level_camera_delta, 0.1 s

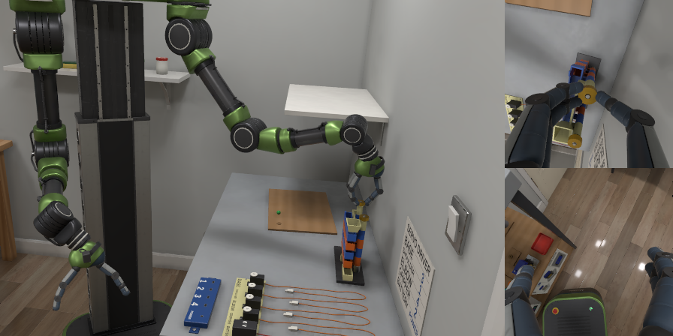R -380 747 1024, 21 87 -45, -90 0 -43, 126, tips 0 -88 137, 12 87 139, -12 87 139. L 374 556 1334, -8 100 1, 100 8 2, 17, tips 0 18 144, 12 -16 146, -12 -16 146. Base. Camera 1556, 2 33 94, 100 -5 0

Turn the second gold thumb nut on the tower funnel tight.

R500500500t500500500i500500500m500500499 L501499499498524499486t500484493i500511496m500512496 B500500500
